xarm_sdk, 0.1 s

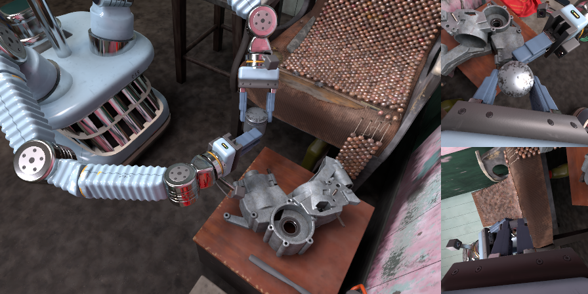R 716 24 437, 25 96 -10, -8 -8 -99, 14. L 691 73 454, 35 -55 -76, -83 -56 2, 57. Camera 889 -380 997, -33 48 -81, 82 57 0
right.set_servo_cartesian([715.9, 24.4, 437.4, -95.5, 3.4, -14.8])
right.set_gripper_position(126)
left.set_servo_cartesian([690.8, 72.6, 453.7, 178.5, -40.5, -55.2])
left.set_gripper_position(515)

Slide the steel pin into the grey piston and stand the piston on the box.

right.set_servo_cartesian([714.9, 24.1, 439.1, -97.3, 1.8, -16.3])
right.set_gripper_position(3)
left.set_servo_cartesian([690.9, 72.5, 454.0, 178.6, -40.6, -55.2])
left.set_gripper_position(398)
